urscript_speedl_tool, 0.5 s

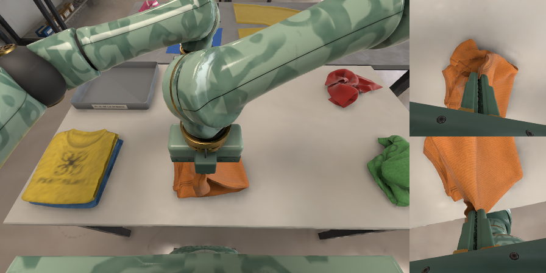R 2 340 151, 0 100 0, 100 0 -1, 2. L -18 352 355, -1 100 -1, 100 1 0, 3. Base. Head 0 56. Camera 513, 0 83 56, 100 0 0

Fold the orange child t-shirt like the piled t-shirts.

speedl(in_tool([0.000, 0.032, -0.018, 0.00, 0.00, 0.00]), a=5) # right
rq_move(250) # right
speedl(in_tool([-0.003, 0.062, -0.038, 0.00, 0.00, 0.00]), a=5) # left
rq_move(251) # left
set_base([0.000, 0.000, 0.000])
set_head([0.00, 0.00])
